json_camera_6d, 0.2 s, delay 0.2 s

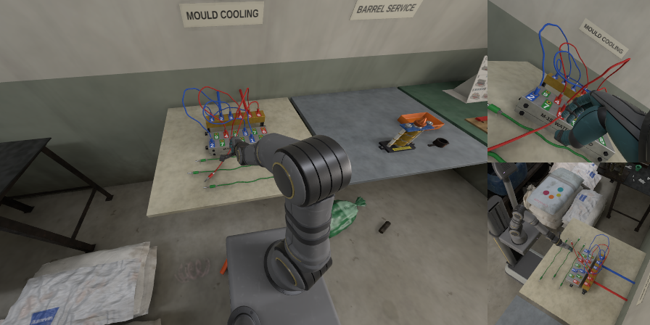R -52 -59 744, -27 34 90, -3 -94 34, 21, tips 13 22 105, 20 56 105, 5 56 105. Base. Head -9 52. Camera 674, 0 -62 -78
{"arm": {"position": [-0.052, -0.059, 0.744], "rotation": [-0.962, -0.068, -0.264, -0.028, -0.938, 0.345], "gripper": 0.021, "thumb": [0.013, 0.022, 0.105], "index": [0.020, 0.056, 0.105], "middle": [0.005, 0.056, 0.105]}, "base": [0.000, 0.000, 0.000], "head": [-0.149, 0.899]}

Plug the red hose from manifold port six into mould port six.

{"arm": {"position": [-0.090, -0.030, 0.748], "rotation": [-0.919, 0.238, -0.315, -0.355, -0.848, 0.395], "gripper": 0.022, "thumb": [0.013, 0.022, 0.105], "index": [0.020, 0.057, 0.105], "middle": [0.006, 0.057, 0.105]}, "base": [0.000, 0.000, 0.000], "head": [-0.149, 0.899]}
